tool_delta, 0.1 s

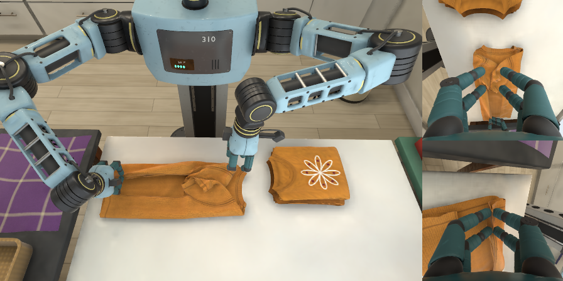R -291 708 333, 1 83 56, 2 -56 83, 0, tips 19 -9 128, 19 7 128, -19 7 128, -19 -8 128. L 62 608 330, -9 99 -5, -2 -6 -100, 24, tips 19 20 131, 19 -20 131, -19 -20 131, -19 20 131. Base. Camera 749, -1 84 54, 100 1 0

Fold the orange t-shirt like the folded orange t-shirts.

R499487505492500500500t500516492i500476484m500475484r500525484 L500500500500500500501t500499500i500500500m500501500r500500500 B500500500
